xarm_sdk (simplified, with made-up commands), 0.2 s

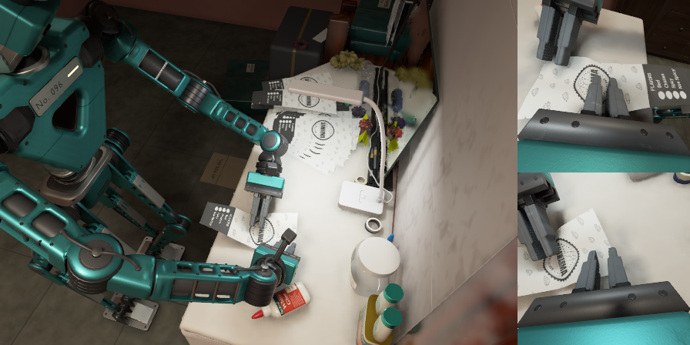R 612 -52 769, 10 77 -63, 99 -13 0, 18. L 524 -8 774, 3 -86 -51, -100 -4 1, 12. Camera 668 -468 1588, -18 59 -78, 96 29 0
right.set_servo_cartesian([611.9, -51.7, 769.3, -180.0, -51.1, 82.3])
right.set_gripper_position(162)
left.set_servo_cartesian([524.1, -7.6, 773.8, 179.0, -59.6, -86.8])
left.set_gripper_position(106)

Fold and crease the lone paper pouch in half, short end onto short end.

right.set_servo_cartesian([611.0, -51.7, 753.5, -179.8, -49.7, 81.9])
right.set_gripper_position(163)
left.set_servo_cartesian([530.1, -3.2, 769.2, 179.2, -59.6, -84.0])
left.set_gripper_position(217)
